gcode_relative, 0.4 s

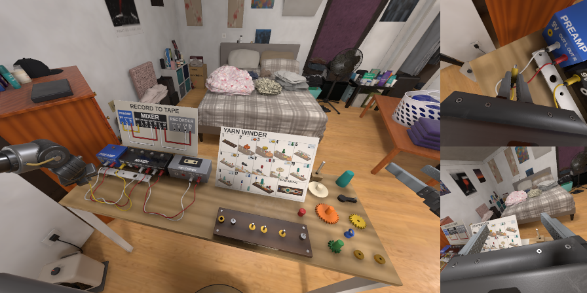R 449 -418 1149, 96 26 -7, 24 -95 -18, 110. L 471 690 858, 29 47 -84, 75 -65 -11, 13. Base. Camera 139 13 1439, 74 11 -66, 15 -99 0

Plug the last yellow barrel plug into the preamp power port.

T2 G91 G1 X25.4 Y20.2 Z-0.1 A2.2 B2.8 C-16.1 S0.5
